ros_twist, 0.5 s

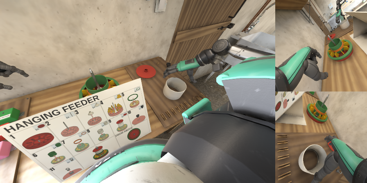R 278 -444 138, -5 -3 -100, 75 66 -5, 96, tips 14 -35 107, 22 129 108, 4 128 110, -13 122 110, -32 119 90. L 554 233 238, 7 -32 -95, -17 93 -33, 39, tips 15 -10 125, 15 -84 126, 6 -44 75, -10 -40 66, -22 -39 60. Base. Head -31 50. Camera 88 -40 518, 50 -33 -80, -52 -85 3

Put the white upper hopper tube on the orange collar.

right_twist: {linear: {x: -0.002, y: 0.001, z: -0.048}, angular: {x: -0.01, y: 0.01, z: -0.02}}
right_gripper: {position: 0.096}
right_thumb: {thumb_x: 0.001, thumb_y: 0.011, thumb_z: 0.011}
right_index: {index_x: 0.000, index_y: -0.011, index_z: 0.008}
right_middle: {middle_x: 0.000, middle_y: -0.011, middle_z: 0.009}
right_ring: {ring_x: 0.000, ring_y: -0.005, ring_z: 0.006}
right_little: {little_x: 0.003, little_y: -0.004, little_z: 0.004}
left_twist: {linear: {x: 0.000, y: 0.000, z: 0.000}, angular: {x: 0.00, y: 0.00, z: 0.00}}
left_gripper: {position: 0.039}
left_thumb: {thumb_x: 0.000, thumb_y: 0.000, thumb_z: 0.000}
left_index: {index_x: 0.000, index_y: 0.000, index_z: 0.000}
left_middle: {middle_x: 0.000, middle_y: 0.000, middle_z: 0.000}
left_ring: {ring_x: 0.000, ring_y: 0.000, ring_z: 0.000}
left_little: {little_x: 0.000, little_y: 0.000, little_z: 0.000}
cmd_vel: {linear: {x: 0.000, y: 0.000}, angular: {z: 0.000}}
head: {pan: 0.00, tilt: 0.00}
